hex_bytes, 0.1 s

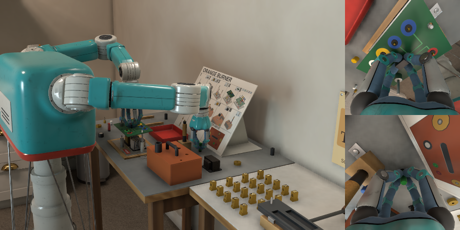R 108 612 1562, 0 100 1, 59 0 -81, 5, tips 0 -8 122, 10 0 123, 0 11 123, -9 0 122. L -157 539 1605, 2 100 0, 43 -1 -90, 17, tips 0 13 122, 10 0 123, 0 -18 122, -11 0 123. Base. Camera 638, 0 30 95, 100 0 0

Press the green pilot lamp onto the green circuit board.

800800800800800800FFF800800800800800800800800800800800800800800800800800800FB2800800800800800800800800800800800800800800800
